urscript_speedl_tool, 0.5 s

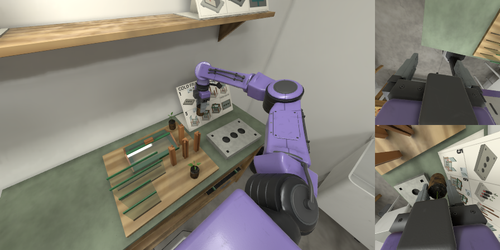R 75 481 604, 0 100 0, -36 0 93, 44. L -562 305 -63, 0 100 0, 80 0 60, 94. Base. Head -37 46. Camera 685, 0 72 70, 100 0 0

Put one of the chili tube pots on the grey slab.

speedl(in_tool([0.000, 0.000, 0.000, 0.00, 0.00, 0.00]), a=5) # right
rq_move(152) # right
speedl(in_tool([0.000, 0.000, 0.000, 0.00, 0.00, 0.00]), a=5) # left
rq_move(0) # left
set_base([0.001, 0.000, -0.494])
set_head([0.00, 0.00])
